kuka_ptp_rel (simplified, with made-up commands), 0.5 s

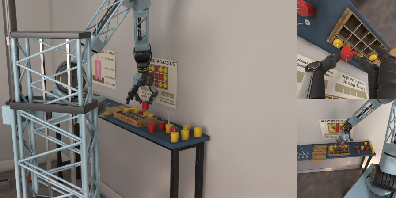R joints 64 32 48 128 -49 25 -64, 581 -194 125, 23 0 -97, 7 100 2, 34, tips 0 -30 176, 30 96 176, 0 27 178, -30 95 176. Torso joints 494. Camera -1497 -779 609, 94 26 -22, 26 -97 0

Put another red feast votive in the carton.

PTP_REL {A1 -11.31, A2 2.71, A3 -1.61, A4 -1.39, A5 -4.17, A6 -0.19, A7 4.52}
GRIP(19.0)
SET_torso({t1 0.9})
